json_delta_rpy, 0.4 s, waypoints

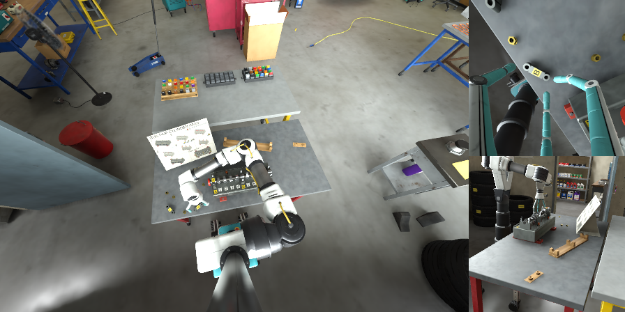R 290 155 69, 0 0 -100, 47 -89 0, 74, tips 0 -81 199, 21 12 200, -21 12 200. Base. Camera 45 -17 1136, 45 -10 -89, -23 -97 0

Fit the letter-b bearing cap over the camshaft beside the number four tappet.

{"arm": {"position": {"x": 0.3, "y": 2.1, "z": -47.1}, "rotation": {"roll": 0.1, "pitch": -0.4, "yaw": 0.8}, "thumb": {"thumb_x": 0.0, "thumb_y": 0.1, "thumb_z": -0.3}, "index": {"index_x": -0.1, "index_y": 0.3, "index_z": -0.1}, "middle": {"middle_x": -0.4, "middle_y": 0.2, "middle_z": 0.7}}, "base": {"forward": 0.0, "left": -0.1, "turn_left": 0.0}}
